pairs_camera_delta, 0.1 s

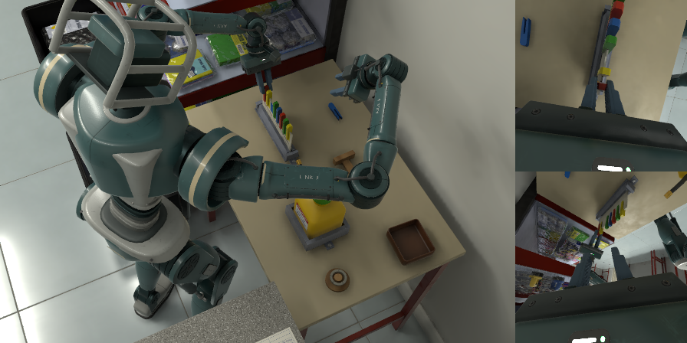R 212 -228 1598, -48 4 88, -33 92 -22, 36. L 26 -257 1870, 17 80 57, -91 36 -23, 15. Base. Camera 1596, 1 -52 -86

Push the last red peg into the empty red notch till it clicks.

R: position x=+0 y=+0 z=+0 | L: grip=+10 | base forward=+0 left=+0 turn_left=+0.0
